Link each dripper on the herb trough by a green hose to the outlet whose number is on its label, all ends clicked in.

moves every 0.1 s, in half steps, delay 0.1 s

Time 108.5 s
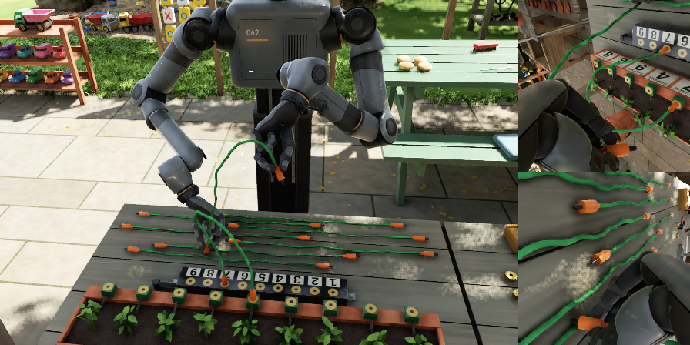C534 R456711474494577437597518514006t516533623i524557625m506554625r487540565e405643577 L503628442504548412590461483005t516466624i524443625m506447624r486458557e576649517

R500500500t502519494r500500497
Ri499489496m500491496r500500497
Rt503520493i499489496r500500497
Rt503520493i499488496m500491495r500500497
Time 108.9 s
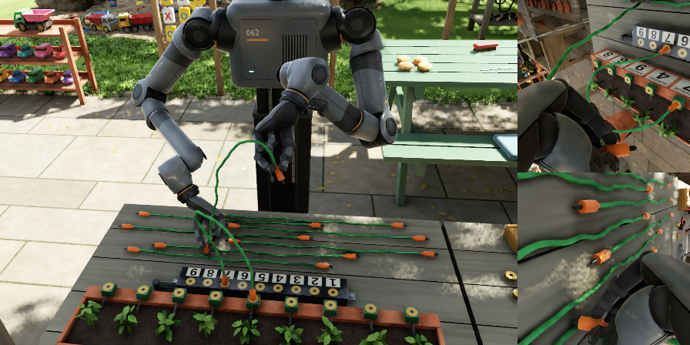C534 R456711474494577437597518514005t516533623i524556625m506554625r487540561e405643577 L503628442504547412590461483005t516466624i524443625m506447624r486458557e576649517

Rt503521493m500490495
Rt503522492i499487495r500501498
R500484500500498498500t503523492r500501498 L501524502501498502500
R500462500499498496500i499487495m500489495 L502556507504498507500
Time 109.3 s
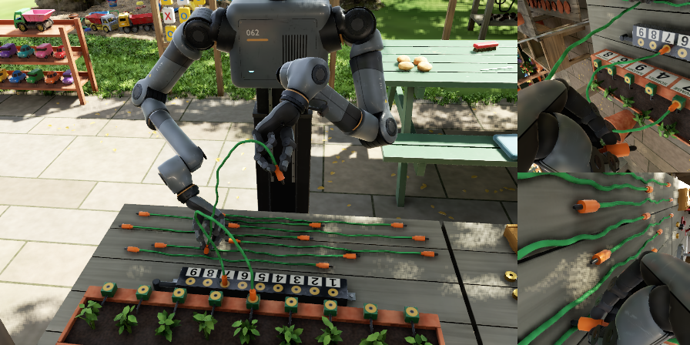C534 R456711474495577437597518514005t516533623i524556625m506554624r487541558e405643577 L503628442504547412591461483005t516466624i524443625m506447624r486458557e576649517

R500442492498496493500t503524491r500501499 L505580512508498510500t503480493i499511496m500509496
R500430484498496491500i499486494m500488494 L507588514509498513500m500508496e517530566
R500418467496496491500t504525490r500501499 L505592512509498513500e514528567
R501410455496496491500i499485494r500501499 L505594512509498513500e513524565
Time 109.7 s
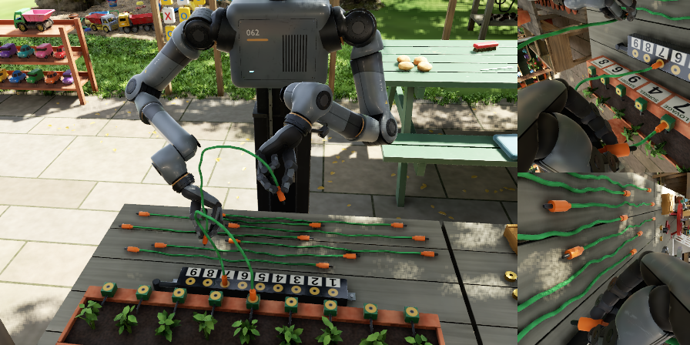C534 R456698471500577436598513516004t516534623i524555625m506554625r487542557e401639576 L504646445501553415594469483004t516466624i524443625m506447624r486458557e579655528

R501404445498496491500t504526490 L505596512509498513500
R500402440498496491500m500488493 L505596512509498513500
R501406438498496491500t504527489i499485494m500487493 L505594512509496513500
R504414435498496491500e503492437 L505594514509496513500
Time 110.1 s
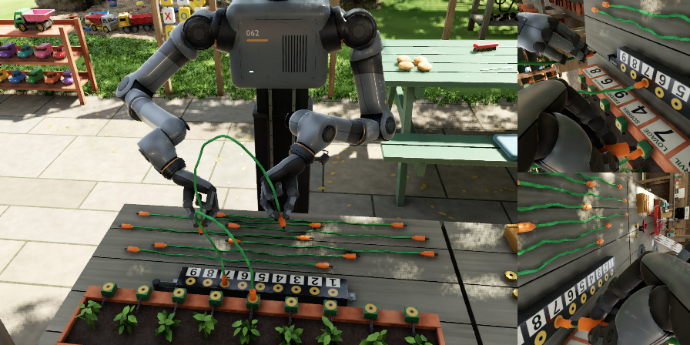C534 R456677459507575434598507519004t516533624i524555625m506554624r486543556e397635567 L505666447498559419596479482004t516466624i524443625m506447624r486458557e582659541

R508438428496496491500 L505592512509498513500
R514466417496496491500 L504590507510498511500e503504532
R521500408498496491500 L503578497510498511500e496504516
R524522401498496491500 L500562484509498513500
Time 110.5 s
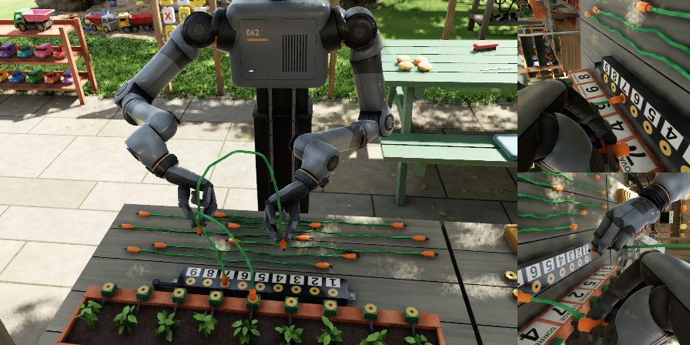C534 R459666443514573433598501522004t516534624i524555625m506553625r486543556e400635552 L505686450494564423598489484004t516466624i524443625m506447624r486458557e583660549

R525538407498496491500 L497544468509498513500m500509496
R523544417496496493500 L496530458509498513500m500508496
R517544432496496493500 L495520455509498513500m500509496
R512540450498496493500 L495516460508498510500t503479493
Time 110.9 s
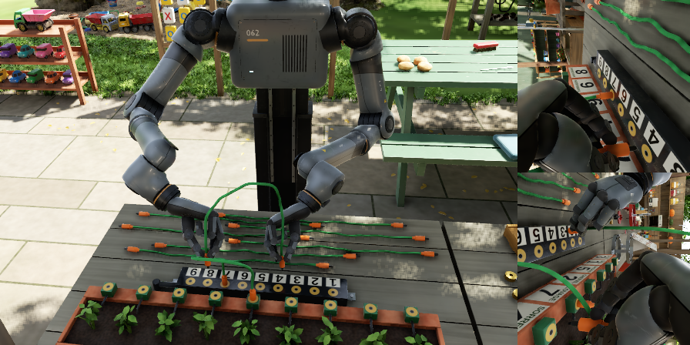C534 R464674423521571432597496525004t516534624i524555625m506553625r486543556e410637535 L505695442489568428599499485004t516466624i524443625m506447624r486458557e583660545

R508532467497498495500 L496512468506498508500t503480493m500508496
R507522481499500498500 L497508479505498505500
R504510491499500498500 L499502489
hold
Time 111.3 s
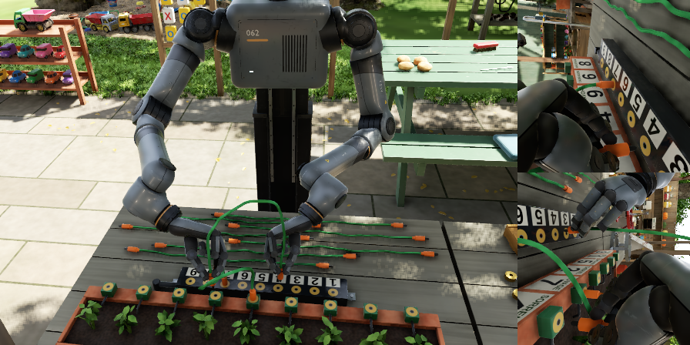C534 R466680417524569432596493527004t516534624i524555625m506553625r486543556e418637527 L504698436487571431599505487004t516466624i524443625m506447625r486458557e581658538

L500498500
hold
hold
hold
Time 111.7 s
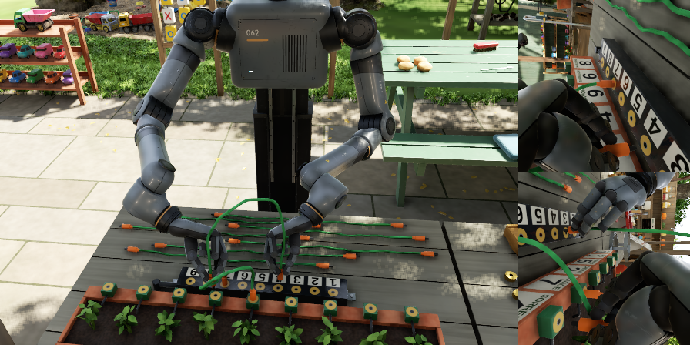C534 R466680417524569432596492527004t516534624i524555625m506553625r486543556e418637527 L504698436487571431599505487004t516466624i524443625m506447625r486458557e581658538

hold
R502508499 L497506497
R503514497 L493514496
R505516495 L491516494
R505516495 L493514494
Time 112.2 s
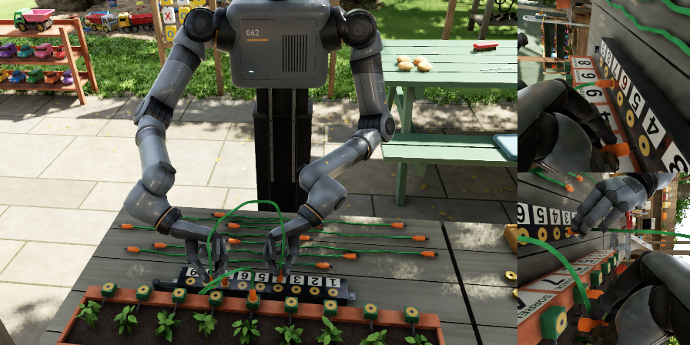C534 R466682416524569432596492527004t516534624i524555625m506553625r486543556e419637526 L503699435487571431599505487004t516466624i524443625m506447625r486458557e580658537

R503512497 L497512497
R500508500 L498508500
R500506500 L500508500
R502508500 L500508502
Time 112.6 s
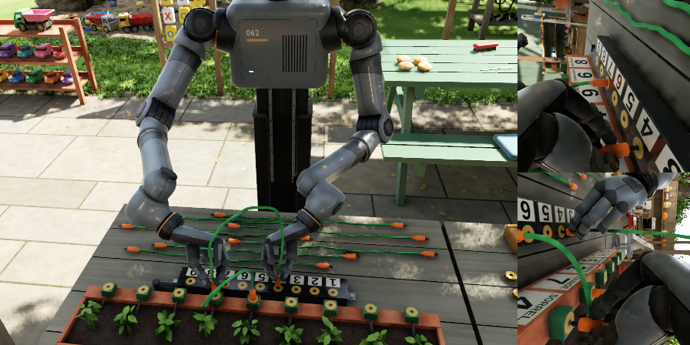C534 R467684415524569432596493527004t516534624i524555625m506553625r486543556e421638525 L502702434487571431599505487004t516466624i524443625m506447625r486458557e579658536

R502508500 L501508502
R500508502 L501510502t503479492i499512496m500509495
R498508501 Lt504476491i499513495m500510494
Lt504474490i499515495m500511494
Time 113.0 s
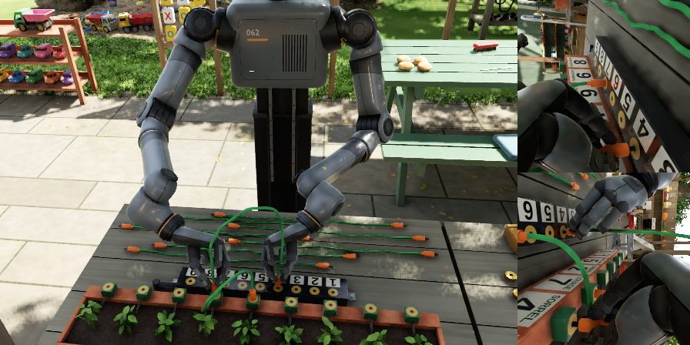C534 R467685416524569431596493527004t515534623i524555625m506553624r486543556e421638525 L502703435487570430599505486004t516466624i524443625m506447624r486458557e579658536

Lt504473489i499515494m500512494
hold
R499508498504500501500t505532486i499483492m500485492 L502508499t505468486i499518493m500514492
R499514494512500503500t508543477i498477488m500479487 L503514495506500501500t508457477i498523489m500520488
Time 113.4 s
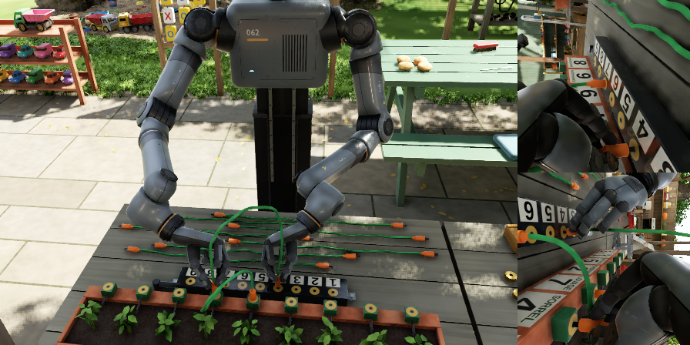C534 R467686416524568431596493527004t515534623i524555625m506553624r486543556e421638525 L502703435487570430599505486004t515466624i524443625m506448624r486458557e579658536

R499520489518500502500t508544476i498476488 L504522493510502500500t508456475i498524488m500521487
R497528489514500501500t509544475m500479487 L506530491i498525488
R495538488t509544475i498476488m500478487 L511538490504500499500t509456475e495500495
R493540488504500501500 L513540491
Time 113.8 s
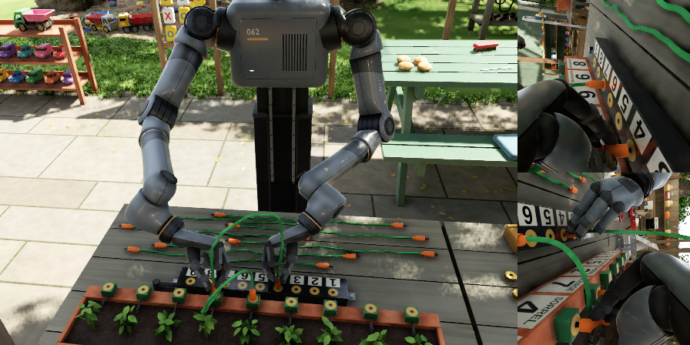C534 R467687415524574437596491526003t514534623i524554625m506554625r486543556e423635521 L502704435485572433599507486002t514464623i524443625m506447625r486458557e580657534

R489548487 L515548489
R487550485 L516552485
R487548485 L513544482
R493532488 L511532488
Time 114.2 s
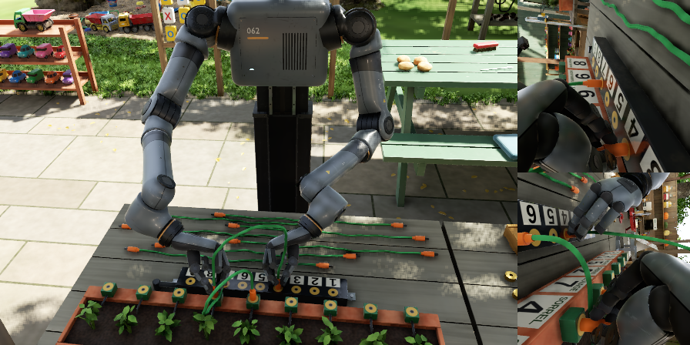C534 R467688415525573437596491527002t513535623i524554625m506554625r486543556e426634519 L503706434484571432599508486002t514464623i524443625m506447625r486458557e579657534

R498518491 L506518493
R499506496 L501506496i498527487m500523486
R502498499 L499498498
R502498499 L498498500
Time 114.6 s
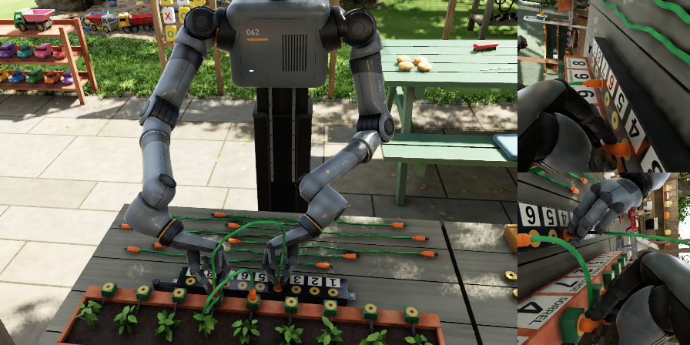C534 R467688415524574438596491527002t513535623i524554625m506554625r486543556e424636521 L502705435485573433599507486002t514464623i524443625m506447625r486458557e580658534

R500502498t510545475i498475488m500477486 L498502500
hold
L499502498
Ri498474487m500476485 Lt509455474
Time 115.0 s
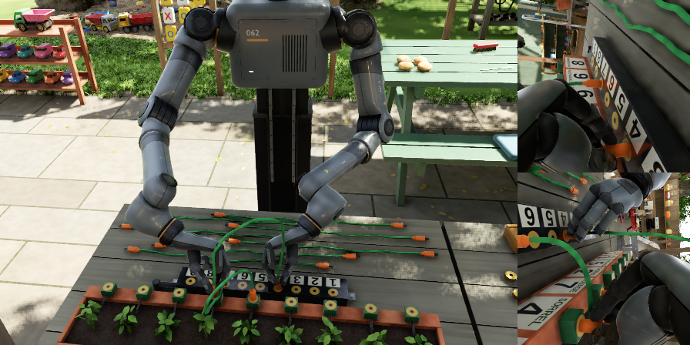C534 R467688415524575438596491526002t514534623i524553625m506554625r486543556e423636521 L502705435486573434599507486002t514464623i524443625m506448625r486458557e579658535

hold
Rt510545476i498475487 Lt509456476
Rt507535484i499484492m500485490r500499502 Lt506467485i499518492m500514491r500500502
Rt504511496i500502498m500501496r500499505 Lt503491496i500501497m500497497r500502506
Rt503493500i501514500m500513499r500498509 Lt502508500i501489500m500486500r500502508
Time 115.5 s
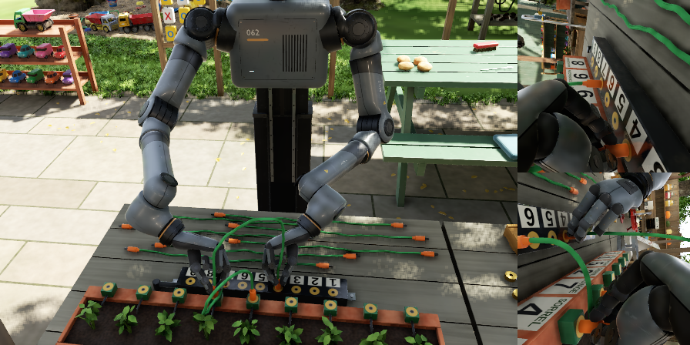C534 R467688415524575438596491526003t514534624i524553625m506553626r486542557e423636521 L502705435486573434599507486003t515465624i524443625m506448625r486458557e579658535

Rt503491500i502516500m500514499r500499508 Lt502511500i501489499m500484500r500501506
Rt503489500i501514499m500513500r500499506 Lt502512501i501490500m500485501r500500505
Rt501494500i501509499m500505500r500500504 Lt501506500i500496500m500495500r500500504
Rt500499500i501506499 Lt500501500i500499500
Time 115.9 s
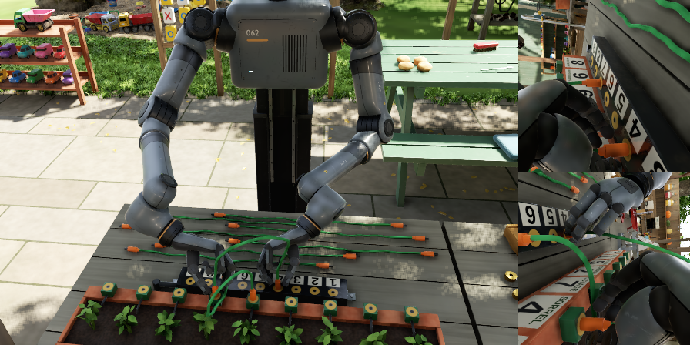C534 R467688415524575438596491526025t517527623i525568624m506568624r487540566e424636521 L502705434486573433599507486025t517474624i525432624m506432625r487460565e579658535

Ri500503500 Li500501500m500502500r500500502
Ri500501501m500499501
hold
R498498508i500499501
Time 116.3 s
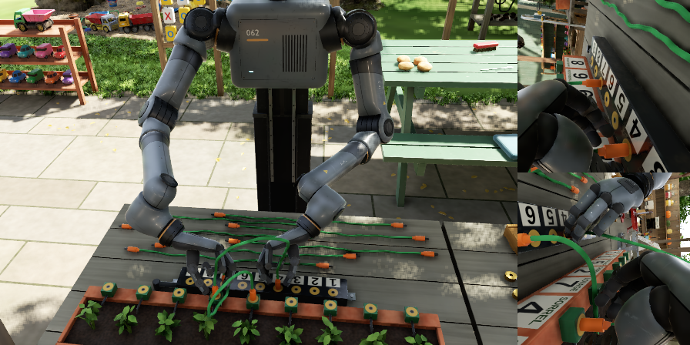C534 R467688415524575438596491526029t517525623i526572624m506569624r487540568e424636521 L502705434486573433599507486027t517475623i525432624m506431625r487460568e579658535

R496494517i500498501 L501500502
R490486533i500498500r500500499 L502498509r500500499
R486478550i500498500 L502494517
R481470569 L503486530
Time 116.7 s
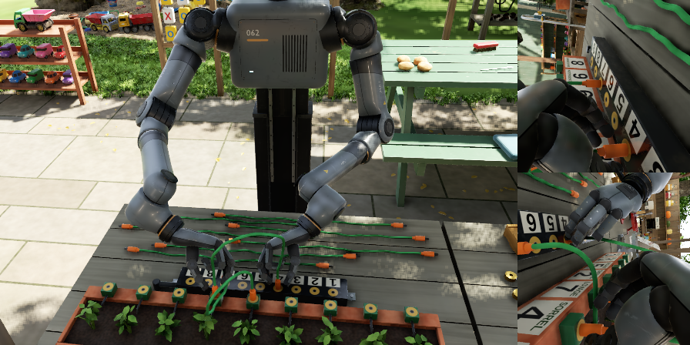C534 R466687418524575438596491526027t517525623i526570625m506568625r487541568e420637525 L502705435486573434599507486027t517475624i525432624m506432625r487460568e579658535

R477464583i500499500e438504577 L506480541
R474460597 L508474551
R473458602500498500500 L508468558
R474460597 L508464560e513508557
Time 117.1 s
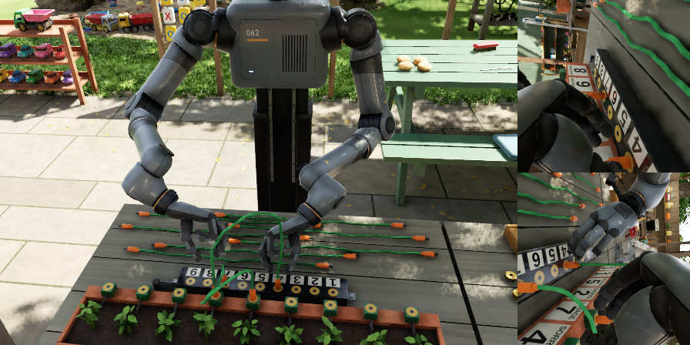C534 R461679435523575438596491526026t517525623i525569625m506568625r487540567e407638542 L503701443486573434599507486027t517475624i525432624m506432625r487460567e582659543

R477464585 L508464558
R483474562 L506472543
R488484538 L505482528
R494494517 L503492513
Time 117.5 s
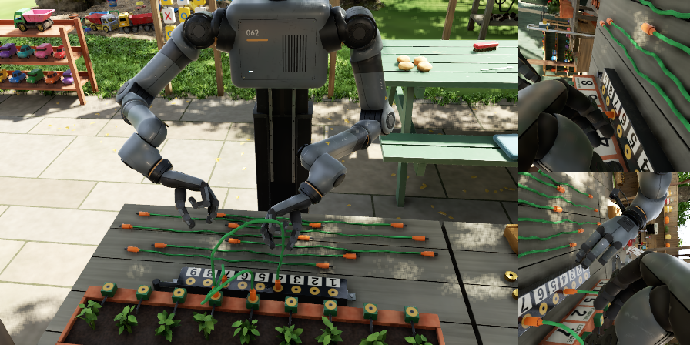C534 R456671454524575438596491526026t517525623i525568625m506568625r487540567e399636559 L505694455486573433599507486027t517475624i525432624m506432625r487460567e585660553

hold
hold
hold
hold
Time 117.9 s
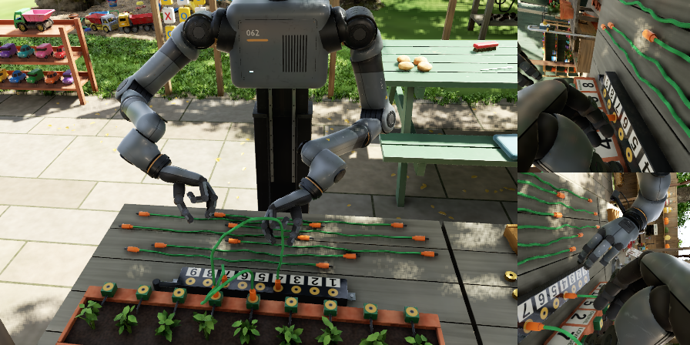C534 R456671456524575438596491527026t517525623i525568625m506568625r487540567e398635561 L505693457486573434599507486027t517475624i525432624m506432625r487460567e586660555

Rt500499501i500502501m500499499
Rt500491502i501511502m500492494
Rt499478502i502524502m500481478
Rt500468499i503531499m500479464
Rt500471496i502525496m500487462
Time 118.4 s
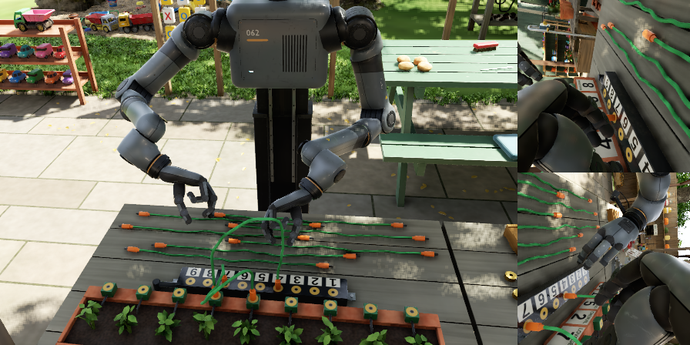C534 R456671456524575438596491527036t517516626i527581627m506558616r487540567e398635561 L505693457486573434599507486027t517475624i525432624m506432625r487460567e586660555

Rm500495474
hold
Rm500499495
hold
